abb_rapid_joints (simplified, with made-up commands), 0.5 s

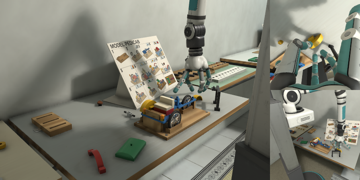R joints 16 73 102 -22 13 165, 437 -131 63, -13 -5 -99, -92 -36 14, 33, tips 0 -25 147, 112 -36 130, 15 20 147, -15 20 146, -113 -37 129. Torso joints 976. Base. Camera -358 525 388, 87 -38 -31, -41 -91 0
MoveAbsJ [16.2,72.6,102.0,-22.3,12.7,164.7], v10, fine, tool0;
g_MoveTo 33.4;
Set_thumb [0.0,-24.5,146.7];
Set_index [111.7,-36.2,130.3];
Set_middle [14.7,20.0,146.5];
Set_ring [-14.6,20.0,146.3];
Set_little [-113.1,-36.7,128.9];
Set_torso [976.0];
Set_base [0.0,0.0,0.0];

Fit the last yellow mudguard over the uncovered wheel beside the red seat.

MoveAbsJ [16.1,76.5,98.9,-23.6,12.0,166.1], v60, fine, tool0;
g_MoveTo 33.5;
Set_index [113.7,-36.8,128.2];
Set_middle [14.8,20.0,146.5];
Set_ring [-14.6,20.1,146.3];
Set_little [-113.3,-36.9,128.7];
Set_base [0.2,0.1,0.0];
